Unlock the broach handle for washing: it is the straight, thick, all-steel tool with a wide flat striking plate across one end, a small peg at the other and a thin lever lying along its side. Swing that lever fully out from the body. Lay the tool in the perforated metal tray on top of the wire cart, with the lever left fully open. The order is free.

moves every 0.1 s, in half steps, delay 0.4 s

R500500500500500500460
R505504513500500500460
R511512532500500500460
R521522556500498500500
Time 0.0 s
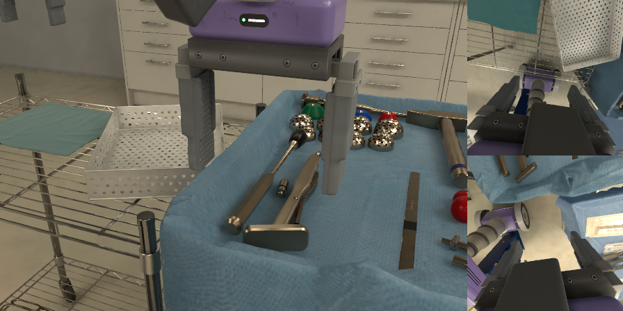C526 R506544329500600500593500462094e445441325 L416536453500600500593500463094e356452414

R529530577500498500460
R533534588500498500460
R533538592500498500460
R532540590500496500460
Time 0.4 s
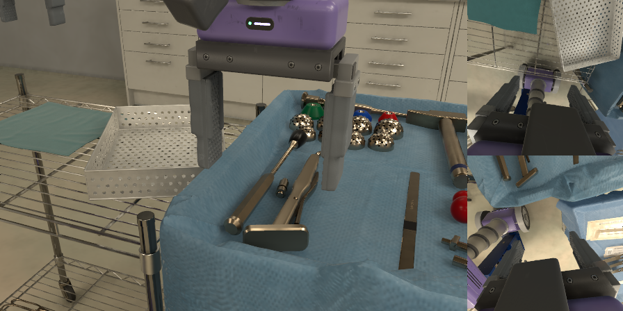C526 R507546334500600500593500462083e447442326 L415536453500600500593500463094e356452414

R530544585502496499460
R529550577502498499460
R526556569499498498472
R521560556
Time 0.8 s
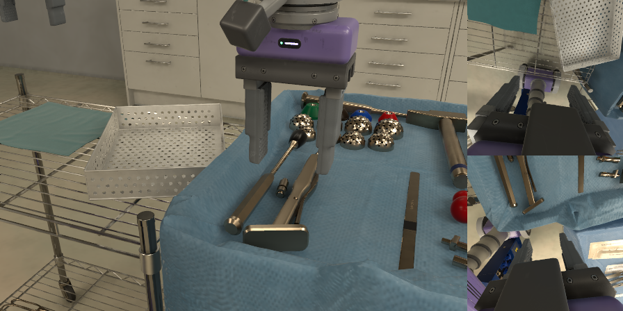C526 R514553353499600499593500464050e458447332 L416536453500600500593500463094e356452414

R515562542
R510556524
R505544511
R502526504
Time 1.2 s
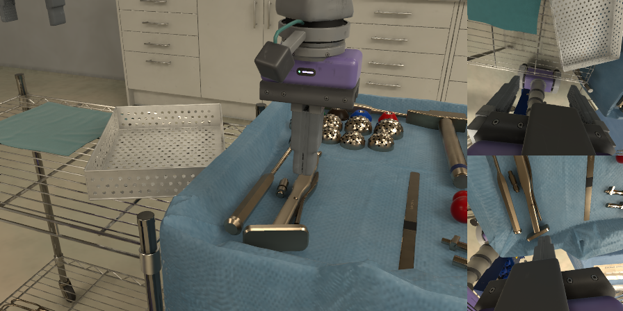C526 R520565369500600499594500466000e469456341 L416536453500600500593500463094e356452414

hold
hold
hold
hold
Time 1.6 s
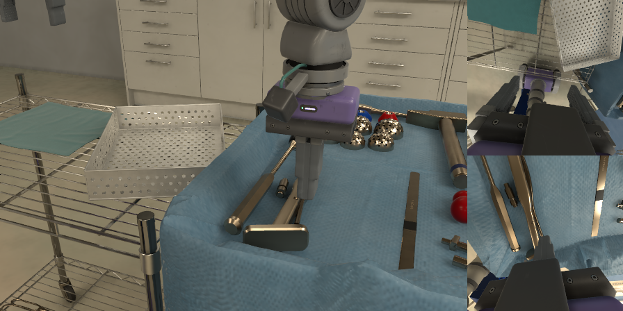C526 R522575374500600499594500466000e475464347 L416536453500600500593500463094e356452414

R497518497
R493536494503500501500
R495540493
R499534498500500500500
R500532500
